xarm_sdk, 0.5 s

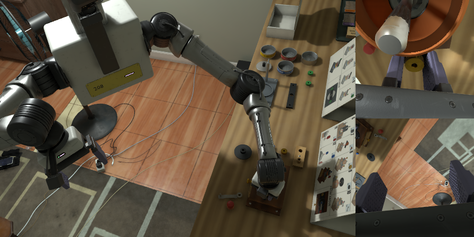R 521 -168 587, 18 19 -96, 4 -98 -18, 94. L 621 316 136, -3 4 -100, 88 48 -1, 30. Camera 981 -41 1202, -60 17 -78, 42 90 -14
right.set_servo_cartesian([521.4, -168.2, 587.2, -169.2, -10.8, 0.2])
right.set_gripper_position(850)
left.set_servo_cartesian([621.1, 316.2, 136.5, -179.5, -3.1, 118.6])
left.set_gripper_position(267)

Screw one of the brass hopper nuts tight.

right.set_servo_cartesian([521.5, -168.3, 587.2, -169.2, -10.8, 0.2])
left.set_servo_cartesian([622.1, 316.8, 136.2, -182.6, -2.0, 186.3])
